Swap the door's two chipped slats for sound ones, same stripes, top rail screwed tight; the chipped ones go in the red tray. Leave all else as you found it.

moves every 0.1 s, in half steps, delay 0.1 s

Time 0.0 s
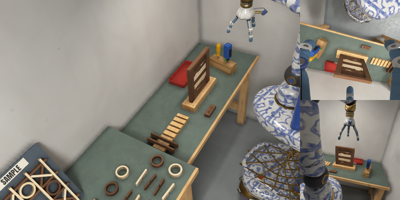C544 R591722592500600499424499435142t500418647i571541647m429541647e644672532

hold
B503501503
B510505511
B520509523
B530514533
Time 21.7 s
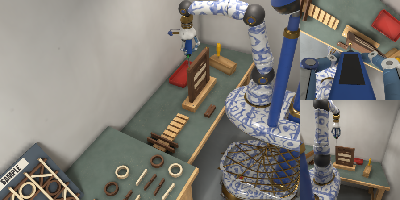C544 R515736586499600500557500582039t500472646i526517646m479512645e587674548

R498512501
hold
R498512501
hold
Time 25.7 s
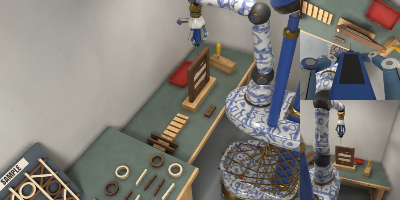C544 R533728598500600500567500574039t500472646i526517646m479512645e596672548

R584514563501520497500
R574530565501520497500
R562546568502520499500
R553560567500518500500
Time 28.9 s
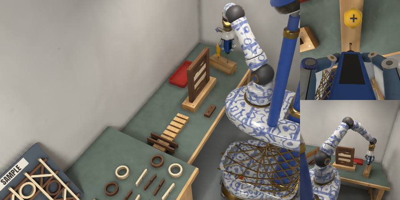C544 R585799665501600499598499519039t500472646i526517646m479512645e578697595

hold
R500516500
R500536500
R500552500
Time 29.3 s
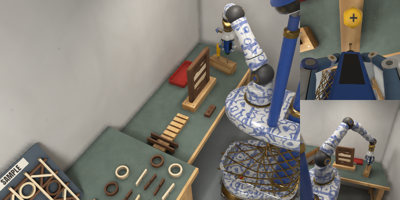C544 R585803665501600499598499519039t500472646i526517646m479512645e578698597

R499554498
R499544498
R499532498t500520492i476484488m523488487
R499518498t500507498i491494497m508496497
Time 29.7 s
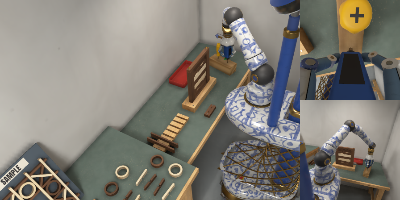C544 R585813666501600499598499519039t500472646i526517646m479512645e577703600

Rt500499500i500500501m499500500
Rt500499500i501500500m499500500
Rt500498500i501500500m499501500
Rt500498499i501500499m499501499
Rt500494500i504502500m494504500
Rt500492500i508503500m490506500
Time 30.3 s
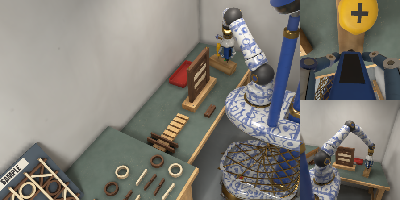C544 R585813665501600499598499519046t500469646i529519646m477514646e577703600

Ri508503500m491505501
Ri504501500
Ri499499500
hold
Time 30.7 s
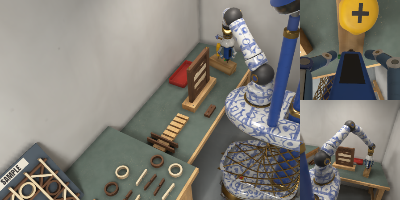C544 R585813665501600499598499519062t500462646i536521647m467519646e577703600

Rm499501500
hold
hold
R501480502t500497500i502501500m498501500
R502456506m497501500
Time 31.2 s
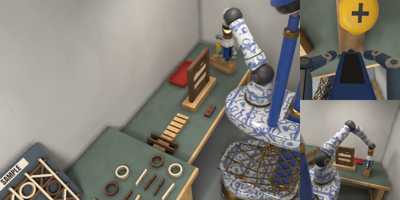C544 R585812665501600499598499519062t500461646i534520647m466520646e577702600

R500426506t500497500
R501410504m498501500
R501404502i501500500
R500408500500498500500
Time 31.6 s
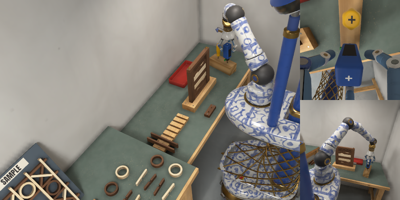C544 R585795666501600500598499519067t500458646i535521647m464521646e579696594

R493424494500488500500
R484442487499476498500i499499500m501500500
R475460482497462499500i499500500
R469472478498452501500m501500500
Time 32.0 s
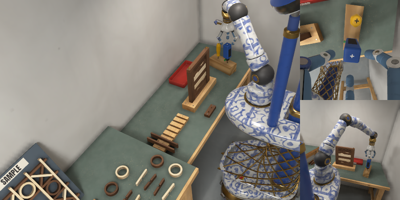C544 R582782664501600500594499534066t500458646i535520647m464521646e580690588

R467476472498446501500t500501500
R467474472500444500500t500500501
R467476472500444500500t500503500i495497499m505497499
R465476473498444501500t500501500i499499500m501499500
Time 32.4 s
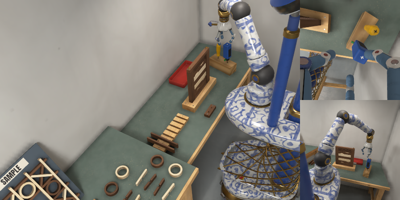C544 R575776658501600501569499572063t500460647i533520646m466520646e582686582

R465476473498446501500t500503499i496497499m504498499
R465474473500446500500t500501500i501501501m499500501
R467474472500444500500
R467474472499444498500i502501501
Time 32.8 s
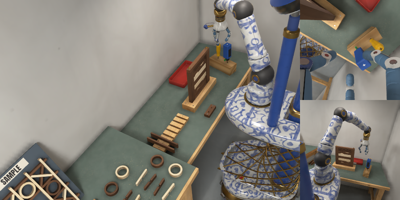C544 R568770652501600501535499594062t500461646i533520647m466519647e584682577

R465476473497444499500
R465476471498446501500i500499500m501500500
R467476472498446501500
R467476472498444501500i498499500m501499500
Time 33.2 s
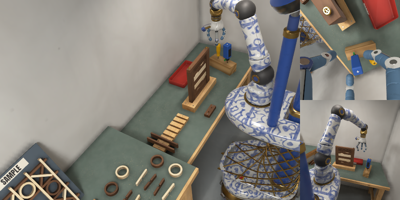C544 R561765646501600501495499600061t500461646i534519647m467519647e585680572

R465474473500444500500t500501500i499500500
R467474472500446500500t500501500
R466476470500444500500m501500500
R467478472498444501500i499499500
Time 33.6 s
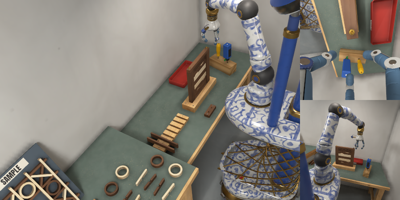C544 R554760640500600501456499590060t500462646i533519647m467519647e587678568

R466480470498444501500t500501500m501500500
R468484468500446500500t500500501
R471488464500446500500t500504499i495497498m505497498
R471492464497446499500t500501500i499500500m501499500
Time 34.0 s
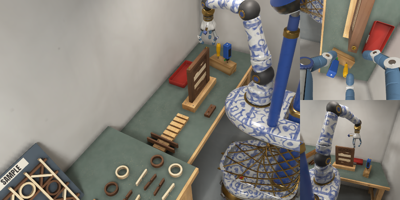C544 R548757634500600501428499569057t500463647i531518647m468518647e588677565

R472496464497446499500t500501500
R474500461500444500500i500500501m500500501
R475500458500444500500t500501500i501500500m500500501
R474502457500444500500i499499500m501499500
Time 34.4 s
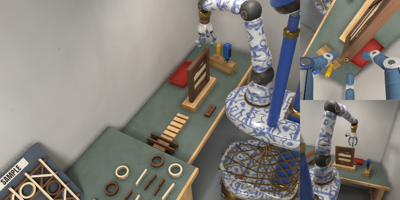C544 R542757624500600501405500530055t500464647i530517647m469518647e589676561

R472504457498444501500i500500499
R472504457498446501500i499499500m502499500
R475502458499446498500t500501500i499500500m501500500
R475502458499446498500t500501500
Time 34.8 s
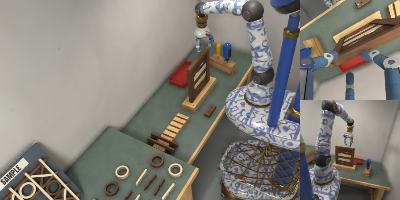C544 R536758615500600500401500490053t500465646i530517647m471517647e589675558

R475502460500448500500
R479502465500454500500
R484502472500464500500
R488502481498476501500
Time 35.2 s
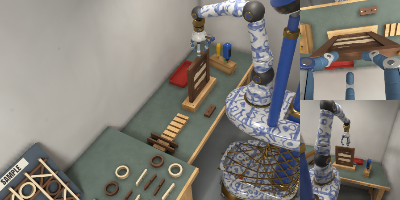C544 R532758609500600501407500463052t500466646i529517647m471517647e590674556

R492502490498486501500
hold
R500500500
hold
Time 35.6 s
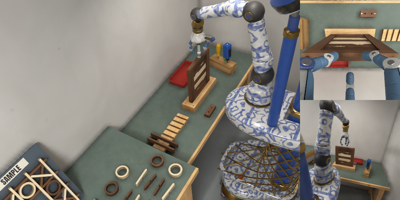C544 R531759608500600500410500457052t500466646i529517647m471517647e590674556

hold
R500514500
R500528500m501499500
R500538500t500504499i495497498m505497498
R500540500t500502500i498499500m502499500
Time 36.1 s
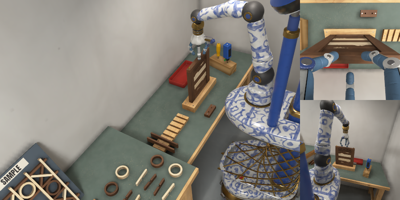C544 R531764608500600500410500457051t500466646i529517646m472516647e589675557

R502536499t500502499i497498499m503498499
R500528500t500504499i494497499m506496498
R500516500t500500501i501500500m499500500
Ri502501501
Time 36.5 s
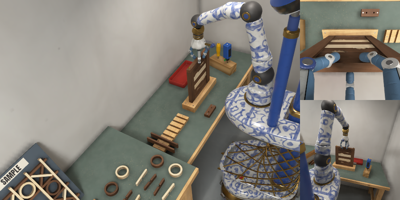C544 R531770608500600500410500457041t500470646i524514645m476513645e587675558

Rt500498501
Rt500502500i499499501m501500501
Rt500508500i493496501m507496501
Rt500502500i498499500m502499500
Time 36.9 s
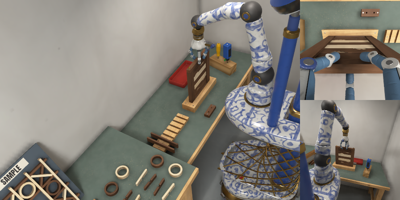C544 R531770608500600500410500457043t500471647i525515647m475515647e587675558

Rt500506499i493496498m506496498
Rt500503500i496498500m503498500
Rt500505500m504498500
Rt500502500i497498500m499501500
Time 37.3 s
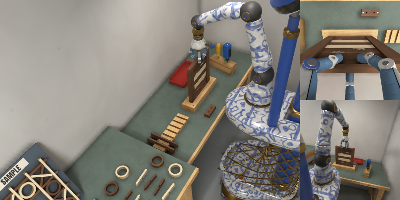C544 R531770608500600500410500457033t500475647i521512647m478512647e587675558

Rt500502499i497499498m504498498
Rt500504498i494497497m508496497
Ri495498497m508495497
Rt500505499i494498498m509495497
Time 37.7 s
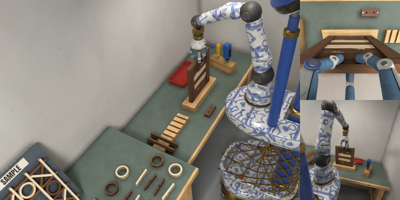C544 R531770608500600500410500457030t500477646i519509645m478512646e587675558

Rt500504499i495500499
Rm508495497
R500498500m507495497
R500492500i496502499
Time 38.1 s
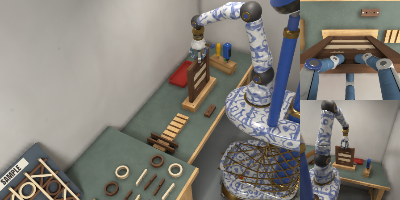C544 R531770608500600500410500457029t500478646i518509646m478512646e587675558

R500486500t500502499m506495498
R500484500
R500486500i497499499m506497498
hold
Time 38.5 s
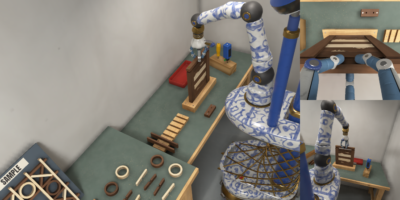C544 R531767608500600500410500457029t500478646i518510646m478512647e588675558

hold
hold
R503480501i497500499
R509462501
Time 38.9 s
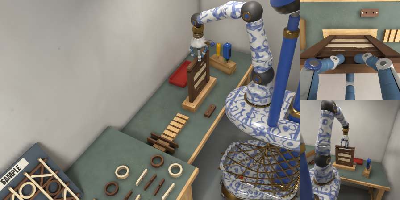C544 R531765608500600500410500457029t500478646i518509645m478513647e588675557

R527460498
R543472495
R560488493
R574500492i497501499
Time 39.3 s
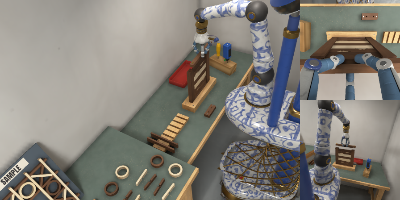C544 R539760607499600500410499457029t500478646i518509645m478513647e594673552

R589510490
R598520491
R595538494
R582556499
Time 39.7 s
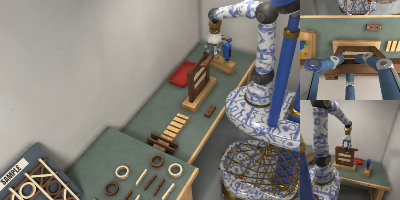C544 R559764606499600500410499457029t500478646i518509645m478513647e603672544

R562578503
R542592507
R522600513
R512604513
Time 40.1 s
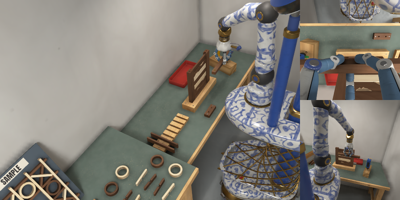C544 R568783607499600500410499457029t500478646i518509645m478513647e600672550

R510604513
R510604513502498499500
R510602513
R507604512
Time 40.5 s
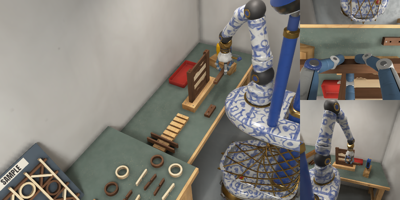C544 R570805610500600500410500457029t500478646i518509645m478513647e590677566

R508604514
R507604512
R506600509
R502592506
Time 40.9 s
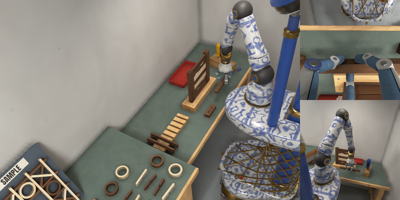C544 R572827612500600500410500456029t500478646i518509645m478513647e582688586

R501576502
R500558500
R500538500i496501499
R498524501m506496497
